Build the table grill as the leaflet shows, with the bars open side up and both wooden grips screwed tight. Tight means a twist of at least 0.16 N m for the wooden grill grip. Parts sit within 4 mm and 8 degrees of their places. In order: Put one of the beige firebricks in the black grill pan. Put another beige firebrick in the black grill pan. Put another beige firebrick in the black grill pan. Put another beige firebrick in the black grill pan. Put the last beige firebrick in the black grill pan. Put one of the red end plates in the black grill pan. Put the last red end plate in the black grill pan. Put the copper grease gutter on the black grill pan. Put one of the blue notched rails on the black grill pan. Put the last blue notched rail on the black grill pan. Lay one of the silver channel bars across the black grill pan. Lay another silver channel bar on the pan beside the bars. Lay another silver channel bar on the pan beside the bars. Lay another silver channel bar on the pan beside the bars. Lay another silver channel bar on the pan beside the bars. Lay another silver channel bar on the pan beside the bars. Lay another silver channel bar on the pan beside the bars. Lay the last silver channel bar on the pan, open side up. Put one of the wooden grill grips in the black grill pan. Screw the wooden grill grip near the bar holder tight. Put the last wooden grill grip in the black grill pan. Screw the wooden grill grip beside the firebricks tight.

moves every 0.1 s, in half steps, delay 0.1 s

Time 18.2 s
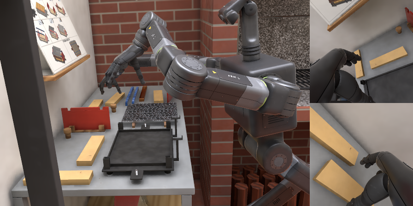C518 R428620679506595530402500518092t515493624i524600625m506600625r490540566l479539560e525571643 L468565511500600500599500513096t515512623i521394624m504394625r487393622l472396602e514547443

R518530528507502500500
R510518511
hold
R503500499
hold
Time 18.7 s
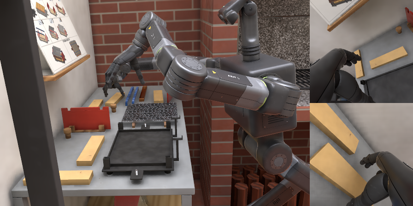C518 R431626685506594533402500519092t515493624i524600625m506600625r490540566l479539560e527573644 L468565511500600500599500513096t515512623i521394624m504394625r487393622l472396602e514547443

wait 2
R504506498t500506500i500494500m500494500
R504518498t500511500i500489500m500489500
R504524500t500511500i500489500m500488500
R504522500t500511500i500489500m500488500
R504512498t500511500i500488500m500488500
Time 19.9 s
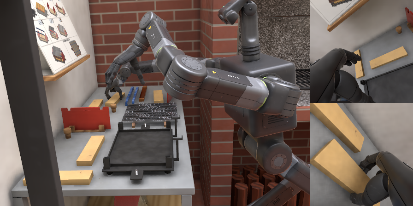C518 R431632686506594533402500519052t515511625i524579626m506579626r490540566l479539559e526575644 L468565511500600500599500513096t515512623i521394624m504394625r487393622l472396602e514547443

R504496498t503534492i498484497m500484495r500500497
Rt503535491i498480496m500481495r500500497l501501497
Rr500500497
Rr500500497l501501498
Rr500500497l500500498
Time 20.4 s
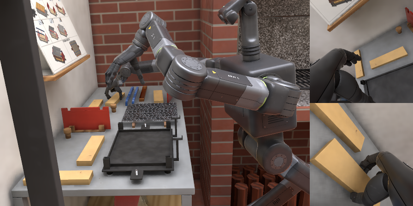C518 R431632686507594534402500519050t515514625i524578625m506578625r490540561l479540555e526575644 L468565511500600500599500513096t515512623i521394624m504394625r487393622l472396602e514547443

hold
Rr500501497l500500498
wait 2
R502488497r499501499l500501499
R501478491
R492456476499496502500
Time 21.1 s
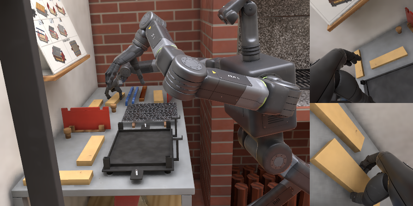C518 R431631686507594534402501519050t516513625i524578625m506578625r490541557l478541552e526575644 L468565511500600500599500513096t515512623i521394624m504394625r487393622l472396602e514547443

R483436456499490502500i499481496r500502499l500501499e495474497
R473416434500484500500
R465408417500480500500
R458404405500476500500
R459406401500476500500
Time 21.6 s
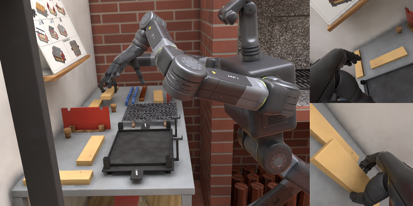C518 R424615672503594534400500508050t516513625i525578625m507578626r490543556l478542551e525570643 L468565511500600500599500513096t515512623i521394624m504394625r487393622l472396602e514547443

R471412396500476500500
R484420391500474500500
R505432383500474500500t501536490e503476499
R520442378500474500500e515480507
R534452375500472500500e517484511
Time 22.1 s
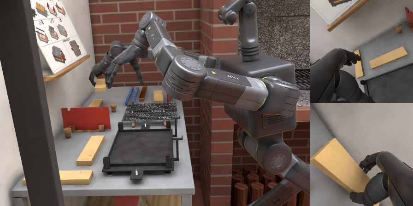C518 R420596643495594534401500484050t516513625i525578625m507578626r490543556l478542551e523562640 L468565511500600500599500513096t515512623i521394624m504394625r487393622l472396602e514547443

R539454371500470500500e512486507
R545460372500468500500e510490506
R549466373498464499500e510494506
R557472373498458499500e510496506
R562474376498452499500e508496505
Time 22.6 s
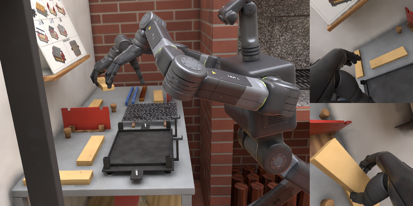C518 R429588614486594532409500459050t516513625i525578625m507578626r490543556l478542551e526560642 L468565511500600500599500513096t515512623i521394624m504394625r487393622l472396602e514547443

R566478376498448499500e504494505
R566478376498448499500
R565480375500448500500
R565480375500448500500
R567486379498448499500
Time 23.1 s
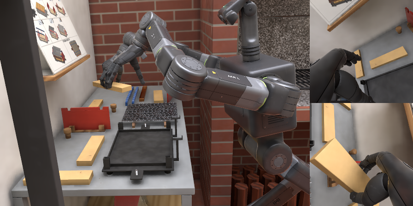C518 R444584584474594524435501424050t516513625i525578625m507578626r490543556l478542551e526559642 L468565511500600500599500513096t515512623i521394624m504394625r487393622l472396602e514547444

R568494385498450499500e481494486
R570516397498454499500e486500489
R570540407500458500500e488510493
R572566423501464498500e493522500
R576584432498468499500e494528498
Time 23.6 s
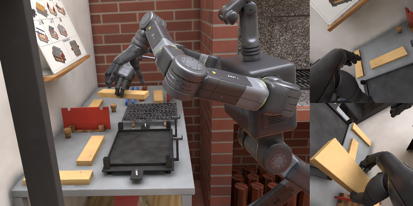C518 R460589558467593512469501405050t516513625i525578625m507578626r490543556l478542551e522559639 L468565511500600500599500513096t515512623i521394624m504394625r487393622l472396602e514547444

R576592439498470499500e496532502
R571590443498472499500e492530497
R560580453500476500500
R547566463500482500500
R528546478500488500500
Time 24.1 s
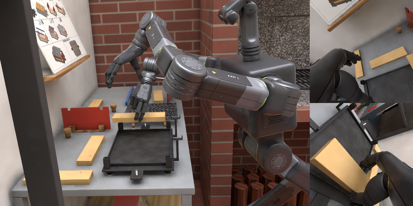C518 R477613543465594503493501400050t516513625i525578625m507578626r490543556l478542551e520567639 L468565511500600500599500513096t515512623i521394624m504394625r487393622l472396602e514547444

R515526488
R508510495
hold
hold
hold
R503500499
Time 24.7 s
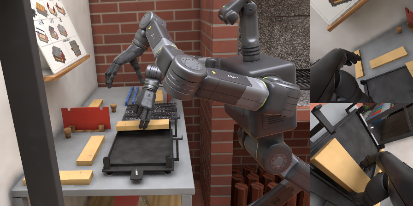C518 R479617542465594502496501400050t516513625i525578625m507578626r490543556l478542551e519569638 L468565511500600500599500513096t515512623i521394624m504394625r487393622l472396602e514547444

R504506498
R506514499
R507518497
R504520498
R504518498
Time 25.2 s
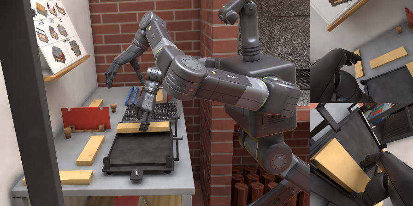C518 R479621542465594502496501400050t516513625i525578625m507578626r490543556l478542551e519571638 L468565511500600500599500513096t515512623i521394624m504394625r487393622l472396602e514547444

R504514498
R504508498
hold
hold
hold
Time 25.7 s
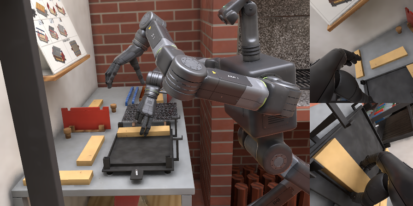C518 R479625542465594502496501400050t516513625i525578625m507578626r490543556l478542551e519572638 L468565511500600500599500513096t515512623i521394624m504394625r487393622l472396602e514547444

hold
R501496498
R501498498
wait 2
R503500499t502527495i498486498m499486496
Rt501509499i499495500m500495499
Rt500499500i500501500m500501500
Rt500499500i500501500m500501500
Rt500498500i500501500m500501500
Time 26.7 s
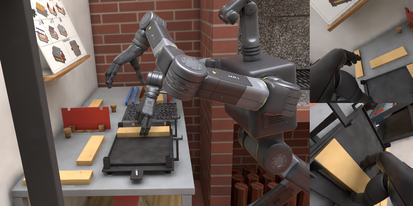C518 R479625542465594502496501400052t515512624i525579626m507580626r490543556l478542551e519573638 L468565511500600500599500513096t515512623i521394624m504394625r487393622l472396602e514547444

Rt501498500i500502500m500502500
Rt501494500i500505500m500505500r500499501l500499501
Rt501490500i500510500m500509500r500499502
Rt500492500i499507500m500506500r500498506l500499504
Rt499498500i499502500r500499504l501497505
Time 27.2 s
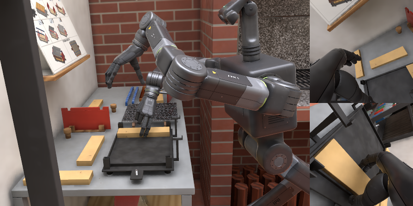C518 R479625542465594502496501400071t516503624i524589626m507588626r490541558l478541553e519573638 L468565511500600500599500513096t515512623i521394624m504394625r487393622l472396602e514547444

Rt499502500l501498506
Rr500498503
R501496498t500502500r500498503
R501492498r500499503l501500502
R501486498
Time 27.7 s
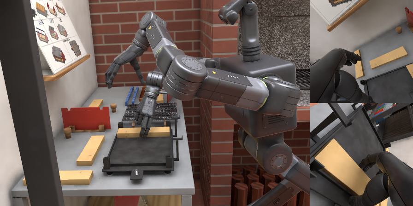C518 R479625542465594502496501400069t515504624i524588626m507589626r490539564l478539558e519573638 L468565511500600500599500513096t515512623i521394624m504394625r487393622l472396602e514547444

R503476499r500501502l500500501
R503468499
R503460499
R502456497
R502462497e500478500
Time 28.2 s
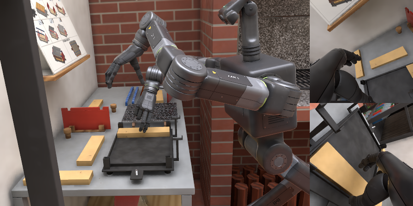C518 R479618542465594502496501400069t515505624i524588626m507589626r490540566l478539560e520571638 L468565511500600500599500513096t515512623i521394624m504394625r487393622l472396602e514547444

R501472498
R501484498
hold
hold
hold
R497492486499502497500
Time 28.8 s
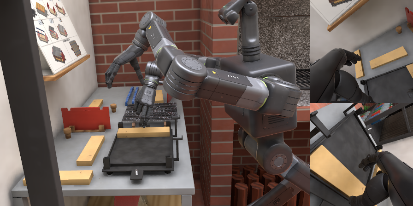C518 R479614542465594502496501400069t515505624i524588626m507589626r490540566l478539560e520567638 L468565511500600500599500513096t515512623i521394624m504394625r487393622l472396602e514547444

R489486472498506492500
R478478448495508482500
R471472430494512475500
R467466420492512471500
R467466420491512473500
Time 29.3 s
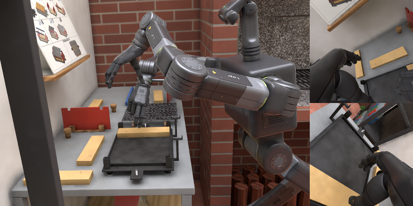C518 R474609529481598500488498401069t515505624i524588626m507589626r490540566l478539560e509565626 L468565511500600500599500513096t515512623i521394624m504394625r487393622l472396602e514547444

R475474439491510480500
R483482459494508487500
R492490479497504493500
hold
hold
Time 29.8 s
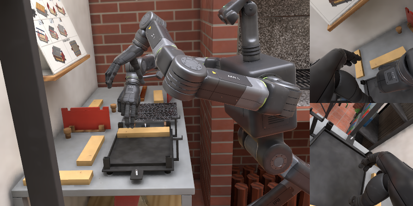C518 R470605520492600497483496402068t515505624i524588626m507589626r490540566l478539560e503565618 L468565511500600500599500513096t515512623i521394624m504394625r487393622l472396602e514547444

hold
B499496504
B495485514
B491470528
B488458538
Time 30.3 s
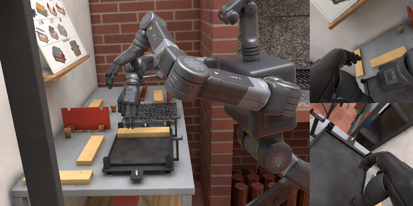C518 R471605519492600497487496401068t515505624i524588626m507589626r490540566l478539560e500565620 L470565510500600501598500518096t515512623i521394624m504394625r487393622l472396602e519547447

L503496514 B486453543
B487457539
B491469529
R500500488 B495484516
hold
